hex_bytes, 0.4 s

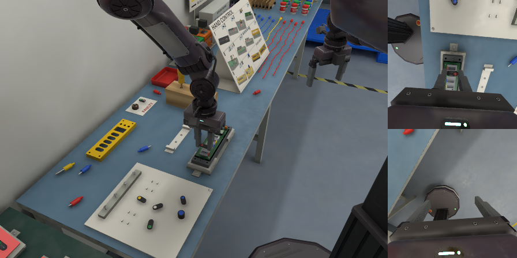R 446 558 957, 0 100 0, 94 0 33, 110. L 25 635 713, 0 100 0, -90 1 43, 28. Base. Camera 1493, -1 63 78, 100 1 0

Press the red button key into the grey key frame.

7FC7FE7FE8008008000007FE7F78818098157FCFF7800800800
